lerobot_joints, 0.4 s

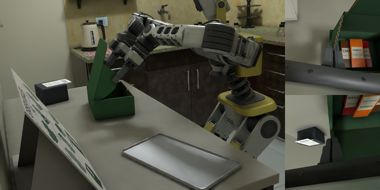R joints 112 40 -97 117 -115 76 72, 511 -109 147, 71 6 -71, -15 99 -6, 2. L joints 115 42 -100 117 -114 71 69, 515 121 147, 70 -8 -71, -18 -98 -6, 2. Torso joints 300. Base. Camera 732 1276 447, -25 -92 -30, -96 28 -7
{"right_j1.pos": 112.2, "right_j2.pos": 39.6, "right_j3.pos": -97.2, "right_j4.pos": 116.5, "right_j5.pos": -115.2, "right_j6.pos": 75.7, "right_j7.pos": 72.0, "right_grip.pos": 2, "left_j1.pos": 114.8, "left_j2.pos": 42.1, "left_j3.pos": -100.5, "left_j4.pos": 116.5, "left_j5.pos": -113.6, "left_j6.pos": 71.3, "left_j7.pos": 68.6, "left_grip.pos": 2, "t1.pos": 300.4, "forward.pos": 0.0, "left.pos": 0.0, "turn_left.pos": 0.0}

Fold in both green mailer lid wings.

{"right_j1.pos": 109.3, "right_j2.pos": 35.0, "right_j3.pos": -99.6, "right_j4.pos": 118.9, "right_j5.pos": -128.4, "right_j6.pos": 83.4, "right_j7.pos": 95.8, "right_grip.pos": 0, "left_j1.pos": 112.3, "left_j2.pos": 31.7, "left_j3.pos": -102.9, "left_j4.pos": 117.0, "left_j5.pos": -126.6, "left_j6.pos": 80.5, "left_j7.pos": 97.2, "left_grip.pos": 0, "t1.pos": 301.5, "forward.pos": 0.0, "left.pos": 0.0, "turn_left.pos": 0.0}
